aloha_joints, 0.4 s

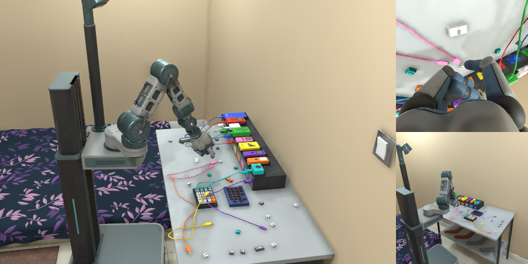R joints 59 -91 29 134 0 -15 0, 498 73 60, 45 27 -85, 73 44 53, 0, tips 0 21 128, 20 0 158, 0 -19 95, -20 0 158. Torso joints 581. Base. Camera 322 -1707 1115, 6 89 -46, 100 -6 2
[1.035, -1.585, 0.504, 2.342, 0.002, -0.262, 0.004, 0.00, 0.000, 0.021, 0.128, 0.020, 0.000, 0.158, 0.000, -0.019, 0.095, -0.020, 0.000, 0.158, 0.581, 0.000, 0.000, 0.000]

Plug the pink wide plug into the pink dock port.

[1.047, -1.483, 0.608, 2.258, -0.118, -0.264, -0.222, 0.00, 0.000, 0.027, 0.122, 0.020, 0.000, 0.158, 0.000, -0.023, 0.098, -0.020, 0.000, 0.158, 0.581, 0.000, 0.000, 0.000]
